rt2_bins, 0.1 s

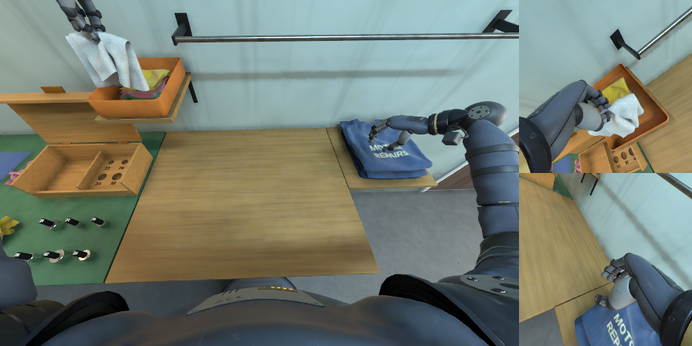R 536 -442 1021, 11 16 -98, 74 65 19, 37, tips 15 21 125, 21 72 126, 4 72 125, -12 73 122, -28 76 109. L 654 365 1309, -3 0 -100, -100 7 3, 0, tips 14 -43 122, 20 -58 125, 4 -59 125, -13 -54 122, -27 -56 110. Base. Head -3 54. Camera 123 -4 1453, 58 -3 -81, -5 -100 0

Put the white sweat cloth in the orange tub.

0 128 128 128 128 128 128 158 128 128 128 128 128 128 128 128 128 128 128 128 128 128 128 130 128 123 127 130 128 255 128 128 128 128 128 128 128 128 128 128 128 128 128 128 128 128 128 128 128 128
